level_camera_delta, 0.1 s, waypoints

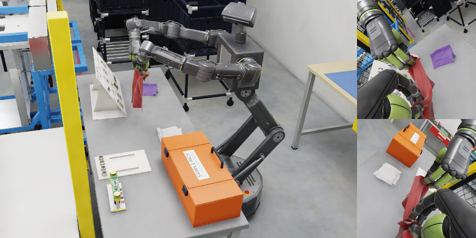R -189 972 2005, -1 100 1, 19 1 -98, 0, tips 16 43 122, 24 58 124, 6 57 124, -10 43 56, -22 42 51. L -154 969 1874, 0 100 1, 39 1 -92, 0, tips 16 -44 122, 23 -58 125, 7 -56 124, -10 -43 56, -22 -42 51. Base. Camera 1257, 2 55 83, 100 -3 0

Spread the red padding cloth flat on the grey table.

R491511500500499500500t501514494i498492497m500493497r500500500l500500500 L491511499500500500501t501486494i499508498m499507497r500501501l501501500 B500500500
